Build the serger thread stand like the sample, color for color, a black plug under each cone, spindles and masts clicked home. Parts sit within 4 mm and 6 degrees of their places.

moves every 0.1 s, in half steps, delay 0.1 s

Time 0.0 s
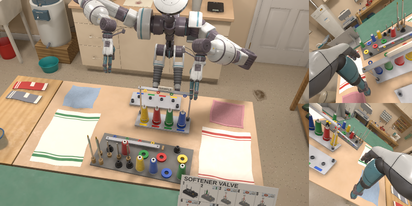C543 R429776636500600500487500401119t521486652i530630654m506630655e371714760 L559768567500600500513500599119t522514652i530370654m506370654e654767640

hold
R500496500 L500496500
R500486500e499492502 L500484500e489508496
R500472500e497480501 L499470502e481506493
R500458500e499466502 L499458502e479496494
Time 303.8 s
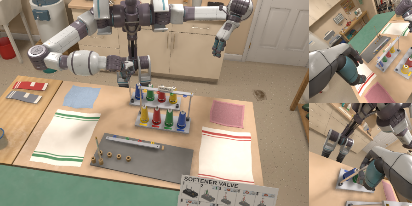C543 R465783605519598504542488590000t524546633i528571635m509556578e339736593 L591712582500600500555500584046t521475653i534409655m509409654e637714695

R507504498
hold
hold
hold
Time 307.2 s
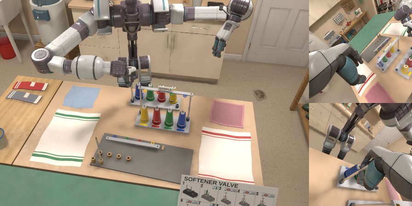C543 R467792605517599503542490590000t524545633i527572635m509556578e341740592 L591712582500600500555500584046t521475653i534409655m509409654e637714695

Rt500499500i500501500
Rt500494500i499505500m500500501
Rt500490500i499510500m500499506
Rt500490500i498510500m500500507
Rm500500507
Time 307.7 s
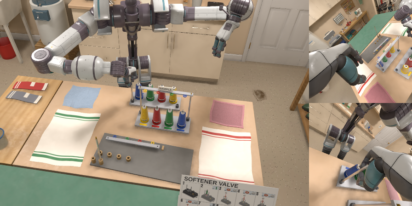C543 R467792605517599503542490590010t524537633i526579635m509555582e341740592 L591712582500600500555500584046t521475653i534409655m509409654e637714695

Rm500500507
Rm500499506
R500500500499498502500m500499505
R502504501497494503500
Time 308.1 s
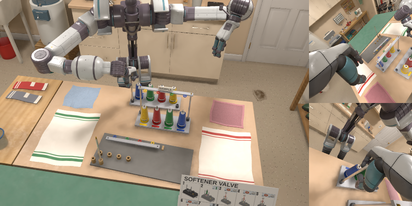C543 R467792605517599503542490590016t524533633i525584635m509555590e341740592 L591712582500600500555500584046t521475653i534409655m509409654e637714695

R504508501492488503500
R504514501487482506500m500500501
R503518503484478509500e536486473
R503520503483476511500
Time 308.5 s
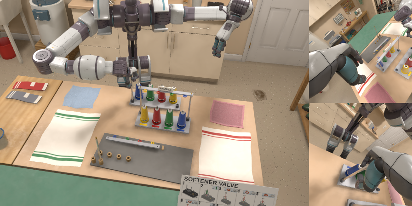C543 R467794605514599500535495594016t524533633i525584635m509554592e344740590 L591712582500600500555500584046t521475653i534409655m509409654e637714695

R502522505483476511500
R500524504484480507500
R499522504490486505500
R499520504494492504500
